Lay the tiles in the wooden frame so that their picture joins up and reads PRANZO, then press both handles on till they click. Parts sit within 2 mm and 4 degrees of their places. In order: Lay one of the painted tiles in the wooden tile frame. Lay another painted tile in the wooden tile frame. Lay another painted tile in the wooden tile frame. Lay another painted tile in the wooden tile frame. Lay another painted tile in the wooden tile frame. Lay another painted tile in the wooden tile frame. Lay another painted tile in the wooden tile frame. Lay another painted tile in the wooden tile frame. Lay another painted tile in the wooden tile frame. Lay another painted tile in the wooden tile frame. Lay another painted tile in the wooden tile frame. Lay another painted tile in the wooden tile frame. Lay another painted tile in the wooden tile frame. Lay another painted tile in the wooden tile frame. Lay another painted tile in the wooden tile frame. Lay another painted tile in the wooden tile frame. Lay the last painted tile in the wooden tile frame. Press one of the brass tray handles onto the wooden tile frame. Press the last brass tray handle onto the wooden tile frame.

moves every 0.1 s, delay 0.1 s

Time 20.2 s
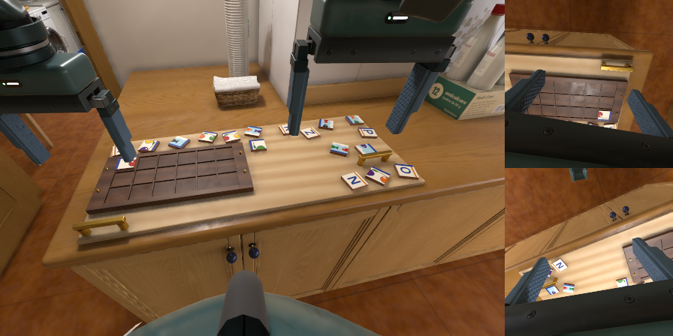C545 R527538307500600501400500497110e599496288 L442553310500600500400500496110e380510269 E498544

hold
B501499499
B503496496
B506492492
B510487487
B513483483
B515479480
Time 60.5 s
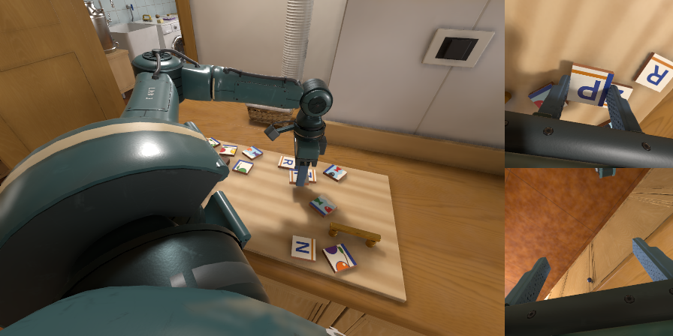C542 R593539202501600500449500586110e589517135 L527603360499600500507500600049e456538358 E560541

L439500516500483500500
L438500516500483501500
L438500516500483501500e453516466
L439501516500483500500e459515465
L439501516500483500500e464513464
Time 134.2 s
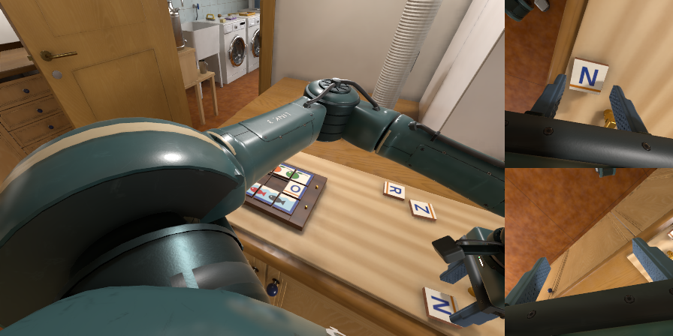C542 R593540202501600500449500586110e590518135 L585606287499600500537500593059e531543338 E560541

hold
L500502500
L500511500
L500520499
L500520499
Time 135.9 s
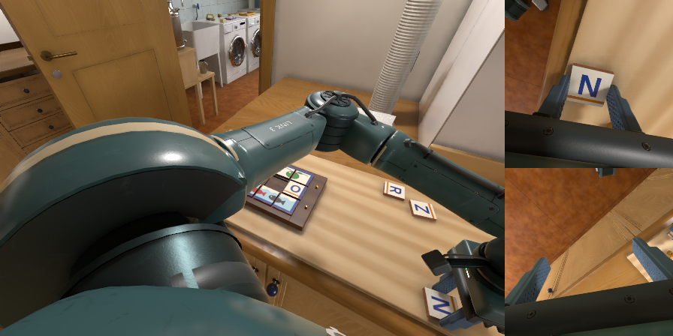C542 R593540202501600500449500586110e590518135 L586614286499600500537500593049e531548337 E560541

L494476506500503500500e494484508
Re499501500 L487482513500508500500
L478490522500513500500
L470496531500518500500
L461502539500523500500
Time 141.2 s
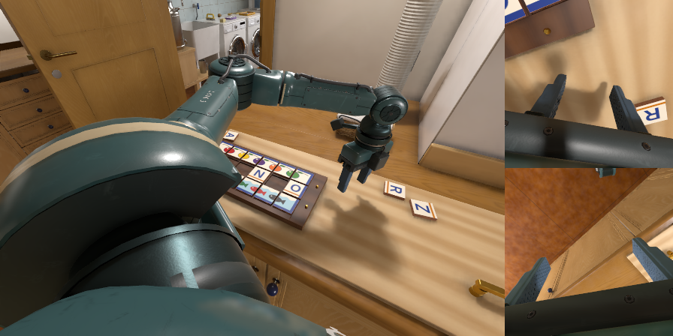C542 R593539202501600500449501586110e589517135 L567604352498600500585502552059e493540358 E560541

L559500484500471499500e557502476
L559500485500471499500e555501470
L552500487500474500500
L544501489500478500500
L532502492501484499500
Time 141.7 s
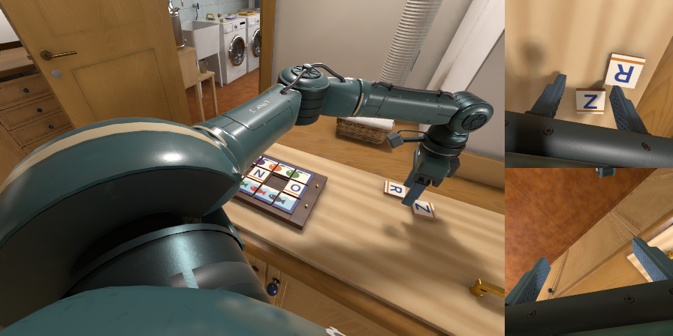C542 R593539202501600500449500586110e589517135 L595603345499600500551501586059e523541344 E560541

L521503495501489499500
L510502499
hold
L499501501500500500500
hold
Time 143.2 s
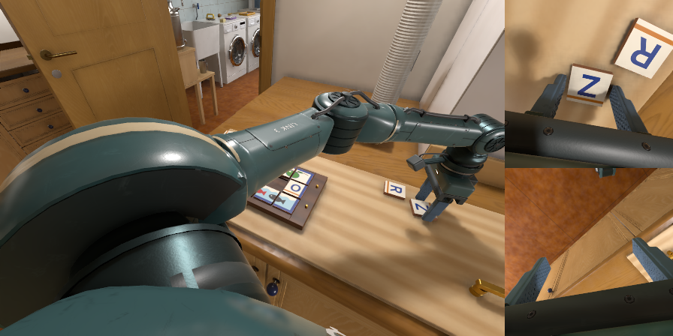C542 R593539202501600500449500586110e589517135 L607613341499600500531500595059e534547334 E560541

hold
hold
hold
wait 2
L500488500
L499477500
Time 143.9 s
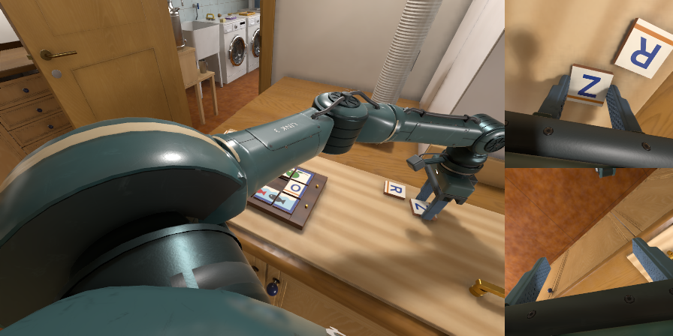C542 R593539202501600500449500586110e589517135 L607613341499600500531500595049e534547334 E560541

L493475502500504500500
L484481504500509500500e483486519
L472490507500515500500
L461497509500522500500
L450500511499528500500
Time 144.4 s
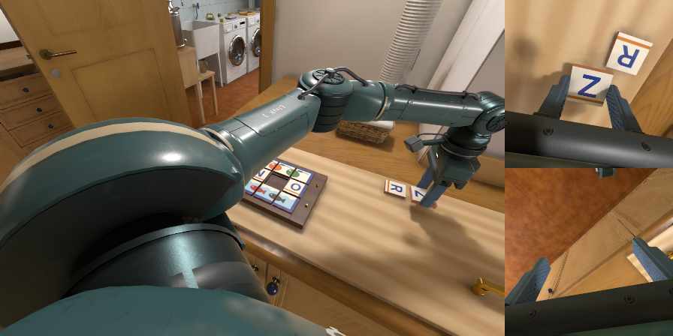C542 R593538202501600500449500586110e589517135 L601602343500600500543500590049e526540342 E560541

L443500512499532500500
L441500513500533500500e443497527
L440500514500534501500e443497521
L440500513500534501500e444497515
L440501513500534501500
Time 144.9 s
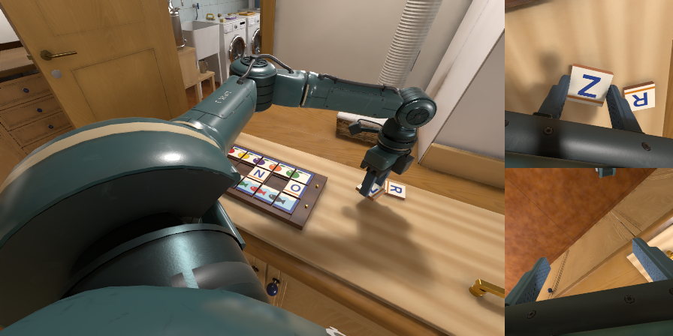C542 R593539202501600500449500586110e589517135 L571603349500600500586500551049e496540358 E560541

L439500514500534501500
L439500514499534501500
L440500514499534500500
L442500513500533500500
L448501511500529501500
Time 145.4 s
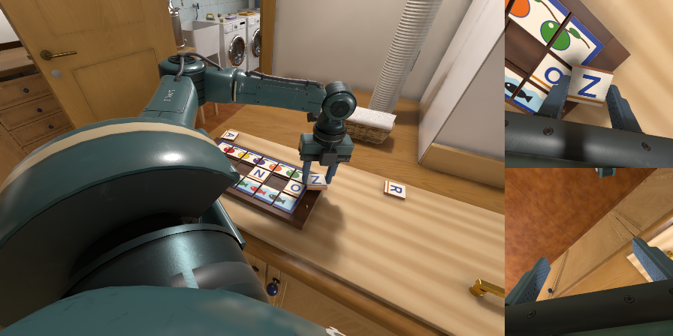C542 R593539202501600500449500586110e589517135 L541603356499600500600501496049e463540359 E560541

L457502509500524501500
L469504508500518500500
L479506506500513500500
L490504503
L497502501500502501500
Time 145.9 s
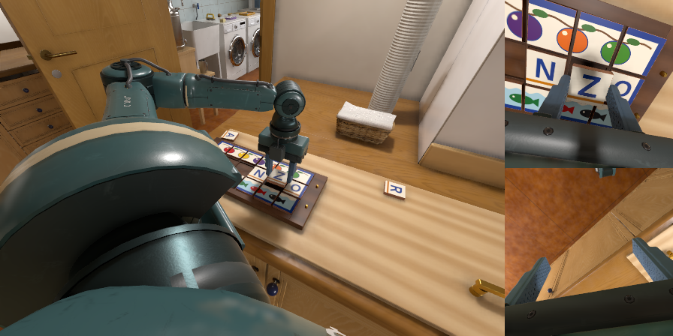C542 R593539202501600500449500586110e589517135 L518604361499600500588501452049e443541353 E560541

L500500500
hold
L501500500
L501504500
L500507500
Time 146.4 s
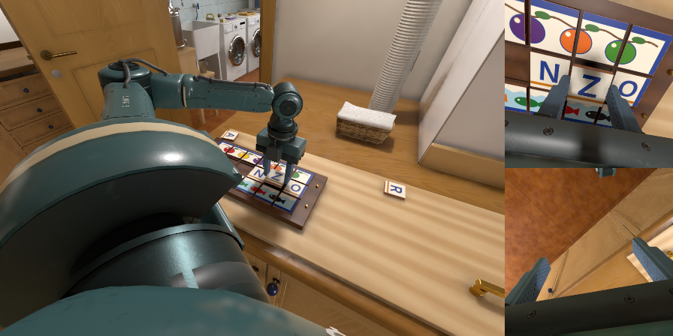C542 R593539202501600500449500586110e589517135 L516605361498600500586502449049e443541353 E560541

L500506500501500499500
L500504500
L500503500
L500502500500499500510
hold
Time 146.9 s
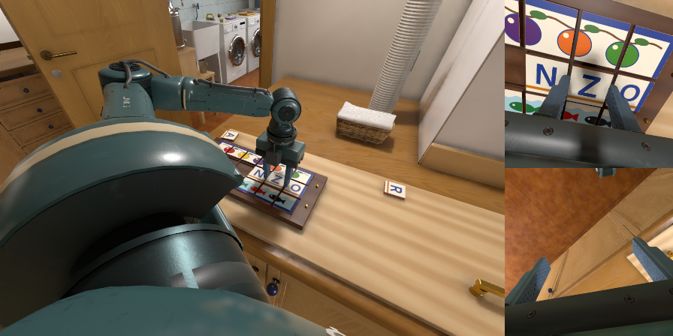C542 R593539202501600500449500586110e589517135 L516608361499600501586501449050e442541353 E560541

hold
hold
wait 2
L500491500
L501483500
L507487500500496500500
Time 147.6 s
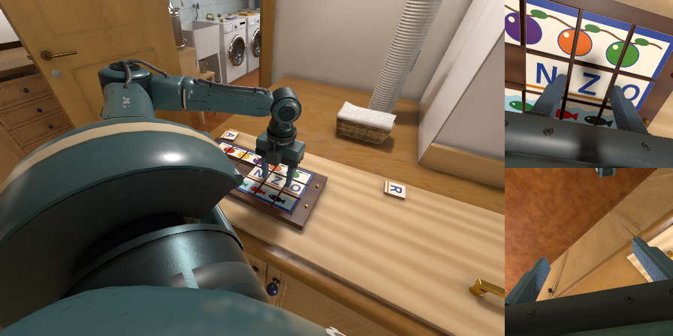C542 R593539202501600500449500586110e589517135 L516607361499600501586501450059e442541353 E560541

L517495499500490500500
L530499499500483500500
L540500498500477500500e539497514
Re499498499 L551500497500471500500e551495514
L559500497500466500500
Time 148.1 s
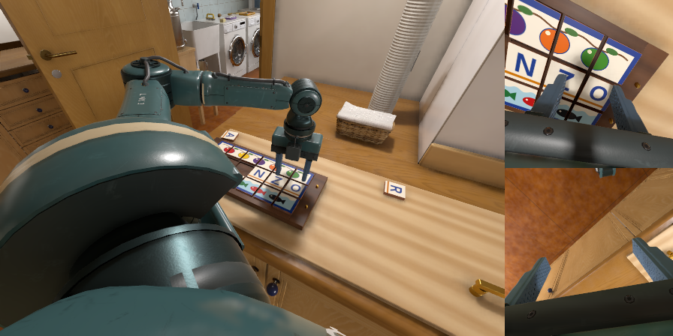C542 R593539202501600500449500586110e589518135 L528604361499600501596501471059e454541357 E560541

L563500497500464500500
L563500497500464499500
L563500497500464499500
L563500497500464499500e561499491
L562500497500464500500e561499485
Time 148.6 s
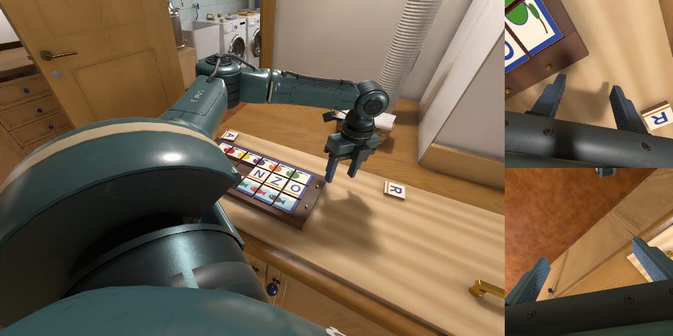C542 R593539202501600500449500586110e589517135 L561604359499600500593501536059e487541359 E560541

L561499498500464500500e560501479
L554500498500468499500e553503476
L545501498501474499500e545503475
L532502499501481500500
L522503500500487500500
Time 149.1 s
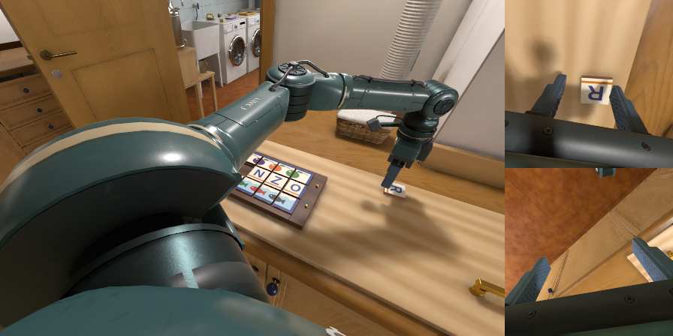C542 R593539202501600500449500586110e589517135 L589603358499600500560501580059e518541348 E560541

L511503501500493499500
hold
hold
hold
L500512500
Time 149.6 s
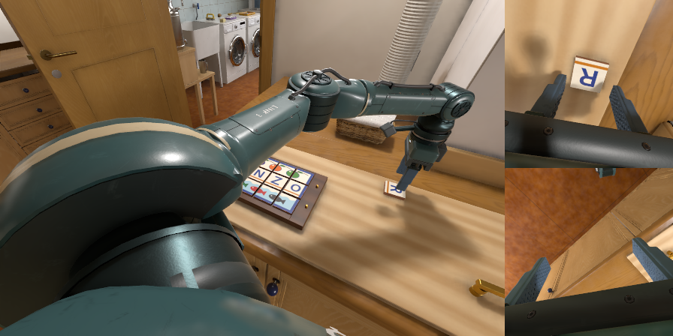C542 R593539202501600500449500586110e589517135 L598604358500600500545500589059e524542343 E560541

L500523500
L499522500
L500513501
L500506500
hold
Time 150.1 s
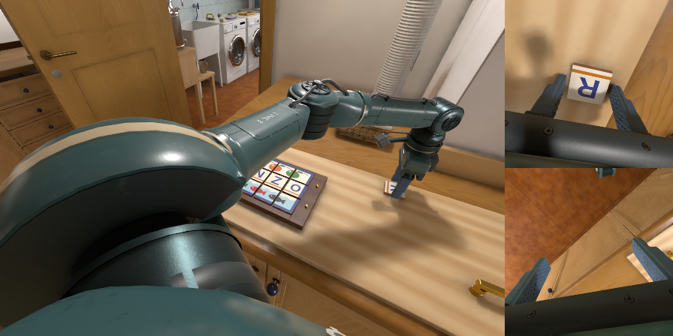C542 R593539202501600500449500586110e589517135 L597612358500600500545500589059e525546343 E560541

hold
L500500501500499500483
hold
L500500500500500500500
hold
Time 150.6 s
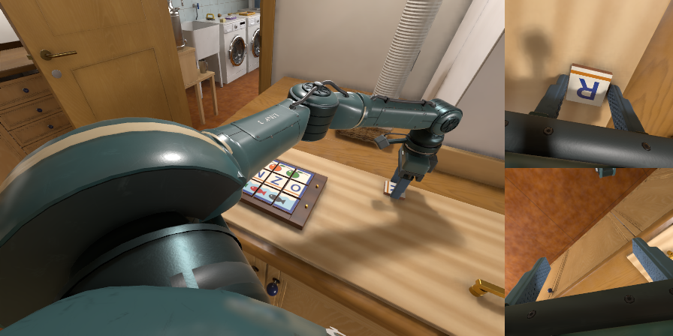C542 R593539202501600500449500586110e589517135 L597613358500600500545500589050e525547343 E560541

hold
hold
L500488500
L498477500
L492475501500497500500
L484482503500494500500e483488514
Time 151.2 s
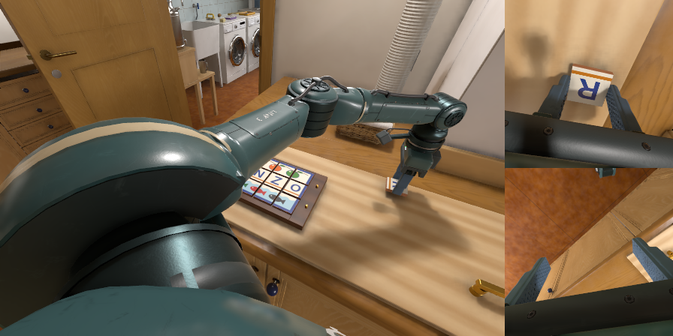C542 R593539202501600500449500586110e589517135 L597608358500600500545500589049e524544344 E560541

L473490507500490500500e472490520
L461497509500486500500e460494525
L451500511500482500500e450497525
L444500512499479500500e444496522
L441500512499478501500
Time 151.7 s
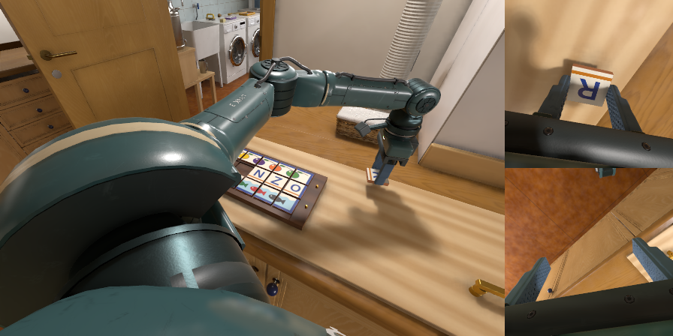C542 R593539202501600500449500586110e589517135 L580603362500600501524499597049e505540354 E560541

L439500513500478501500
L440500513500478500500
L440500513499478500500
L441500513500478501500
L440500513500478501500
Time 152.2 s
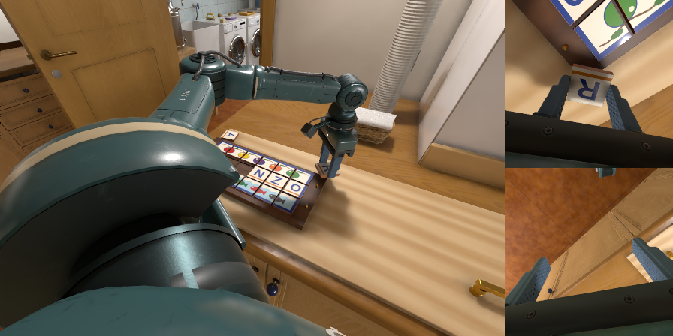C542 R593539202501600500449500586110e589517135 L548603368501600500483500599049e473540360 E560541

L440500513500478500500
L440500513500478500500
L440500513500478500500
L441500513499478500500
L440500513499478500500
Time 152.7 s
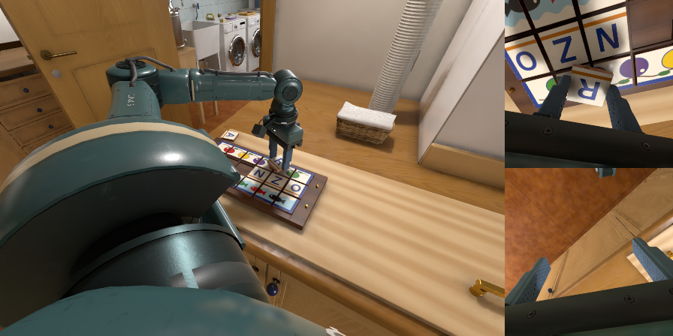C542 R593539202501600500449500586110e589517135 L515603375501600501445500583049e443541353 E560541

L443500512500479501500e461503473
L448501511500480501500e467504474
L457501510500484500500e475503479
L468503508500488500500e484502485
L479506505500492500500
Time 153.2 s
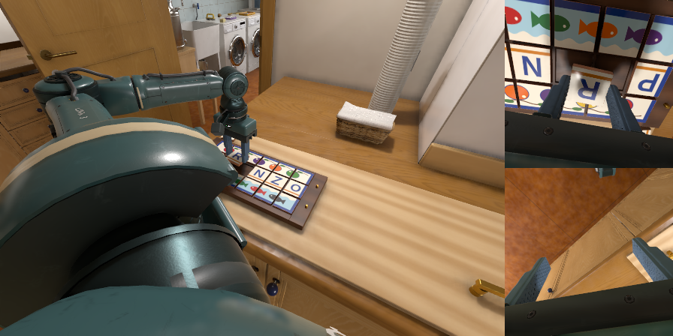C542 R593539202501600500449500586110e589517135 L486603381501600501418500557049e423542339 E560541

L490504502
hold
L500500500
hold
L500501500
L500504500
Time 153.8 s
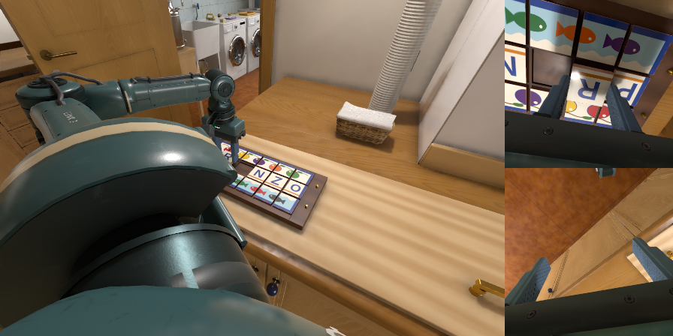C542 R593539202501600500449500586110e589517135 L480605382501600501414500551049e420543337 E560541

L499507500
L500507501
L500504501
L500502500
L500501499500500500510
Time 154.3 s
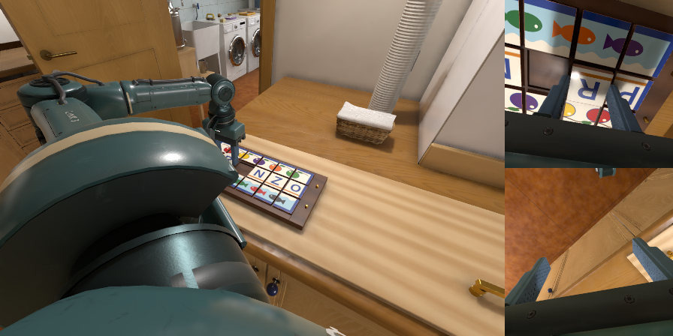C542 R593539202501600500449500586110e589517135 L480608383501600501414500551049e420542337 E560541

hold
L500500500
hold
hold
hold
L500492500
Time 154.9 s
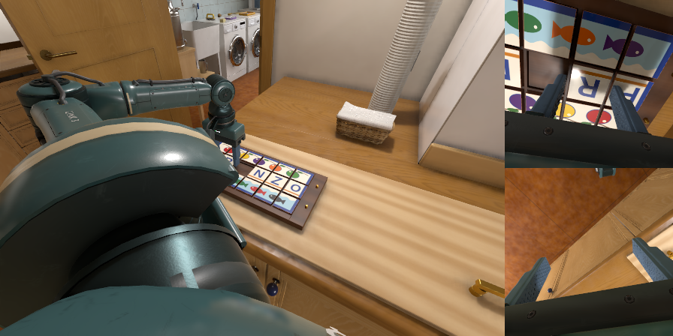C542 R593539202501600500449500586110e589517135 L480608383501600501414500551059e420542337 E560541

L500484501
L500488508500498500500
L499496518500497500500
L499500531500496500500
L499500542500495500500
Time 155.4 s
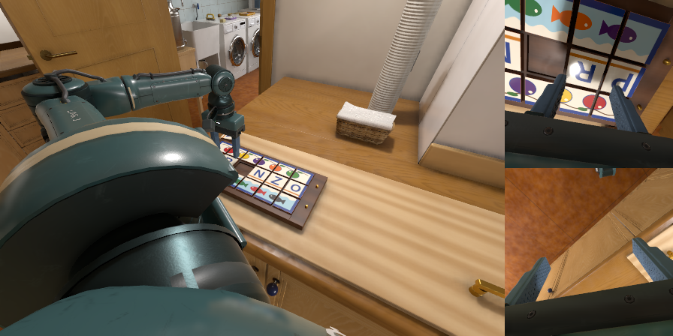C542 R593539202501600500449500586110e589517135 L480604388501600501412500548059e421542338 E560541

L499500553500493500500
L498500560500491501500
L498501556500492501500
L499501548500494500500
L499502535501495500500
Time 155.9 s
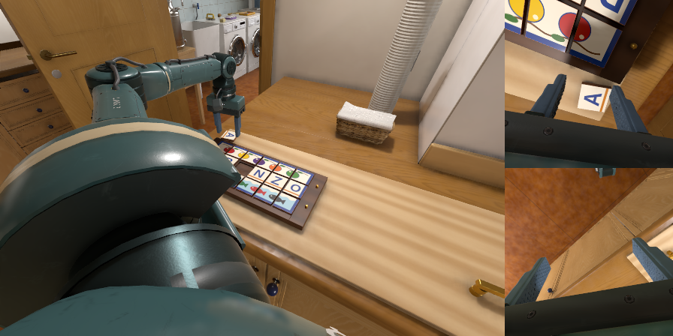C542 R593539202501600500449500586110e589517134 L479604416500600500407500536059e438541351 E560541

L499503524
L499502512501498501500
L500501504
L500500500500500500500
hold
hold
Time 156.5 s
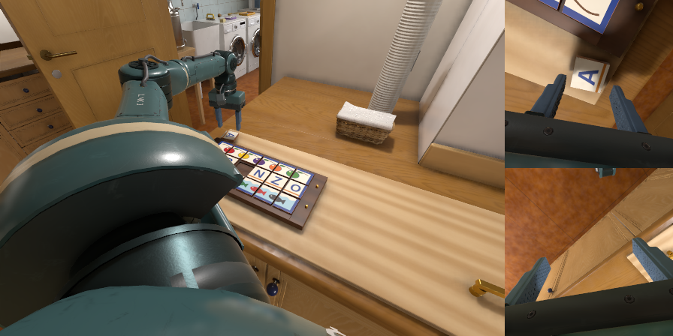C542 R593539202501600500449500586110e589517135 L478605425500600500405499532059e450541356 E560541

L500512500
L499522500
L499521500
L500513500
L500506500
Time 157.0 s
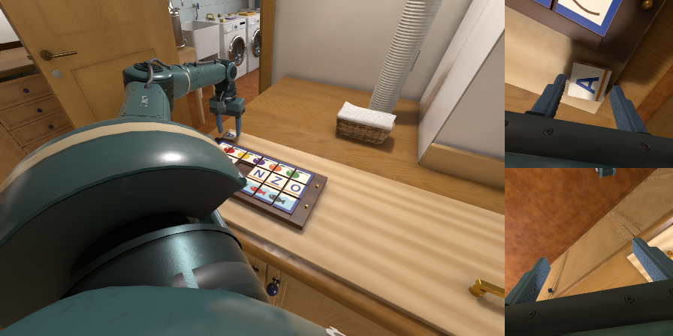C542 R593539202501600500449500586110e589517134 L478611425500600500405500532059e451543356 E560541

hold
L500500500
L500500500500500500483
hold
L500500500
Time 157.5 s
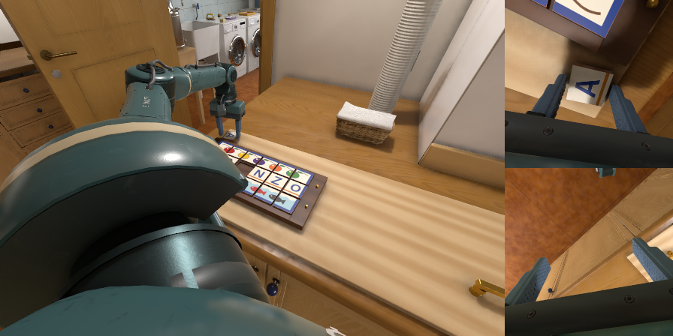C542 R593539202501600500449500586110e589517135 L478613425500600500405500532053e451543356 E560541

hold
hold
hold
L500489500
L500478499
L502476494500496500500
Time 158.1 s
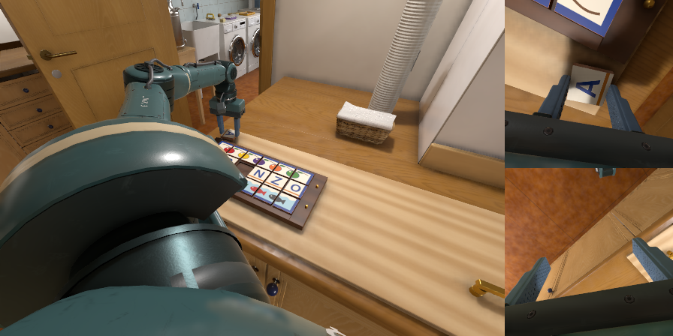C542 R593539202501600500449500586110e589517134 L478611425500600500405500532049e451543356 E560541

L503481487500490500500
L506490479500483500500
L508497471500477500500
L510500463500471500500
L511500457499466500500
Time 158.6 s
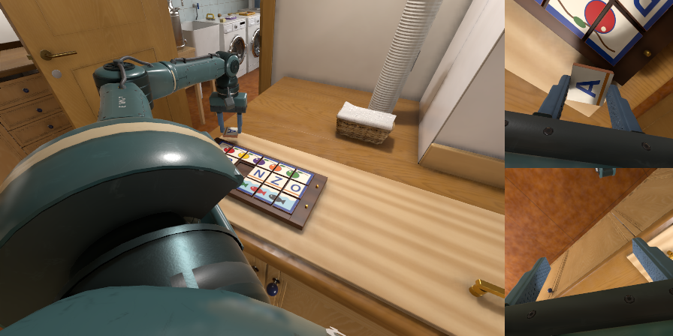C542 R593539202501600500449500586110e589517135 L481603414500600501400499503049e441541352 E560541

Re500500500 L512500454499464500500e477504486
L512500454499463500500
L513500454499463499500
L512500455499464500500
L511500459499468500500
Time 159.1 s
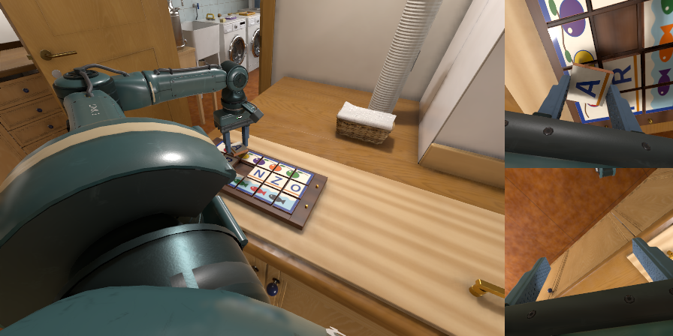C542 R593539202501600500449500586110e589517135 L488603390500600501419500441049e429542345 E560541

L509501466499473500500
L506504475500479500500
L504506484500486500500
L502505492500493500500
hold
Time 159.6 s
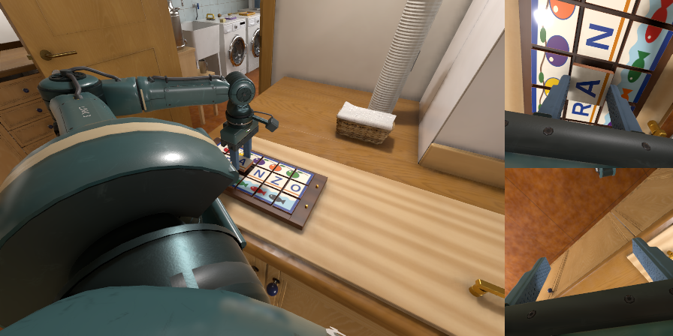C542 R593539202501600500449500586110e589517135 L492605376499600501448501414049e425542342 E560541

hold
hold
L501504500499500500500
L501507501
L500506501
L500504500
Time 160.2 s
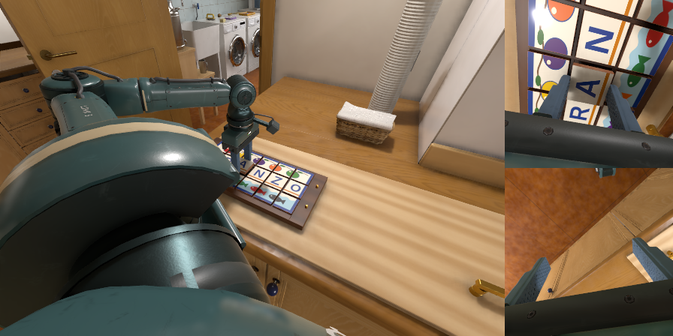C542 R593539202501600500449500586110e589517135 L492606376499600500449500414049e426542342 E560541

hold
L501501500500500500510
hold
hold
hold
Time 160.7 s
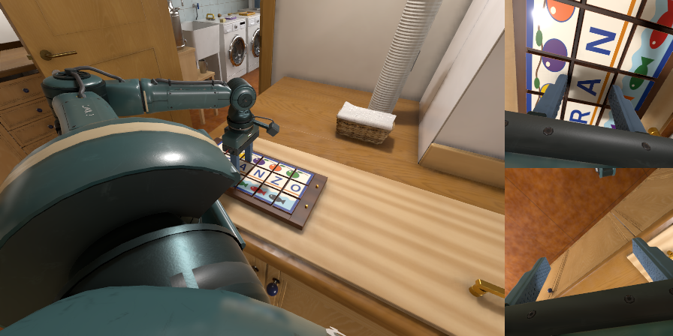C542 R593539202501600500449500586110e589517135 L492608376499600500449500414059e426542342 E560541

hold
hold
L500490500500500500475
L498481499
L493481497e493504493
L486486495
